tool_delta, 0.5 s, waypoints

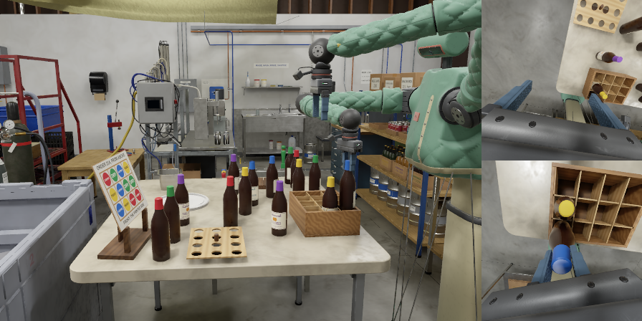R 462 375 1661, 1 100 0, -42 1 91, 33. L 268 121 1347, 0 100 0, -4 0 100, 110. Base. Camera 667, 0 20 98, 100 1 0

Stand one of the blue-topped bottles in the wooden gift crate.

R501501568500500500468 L501500500 B500500500
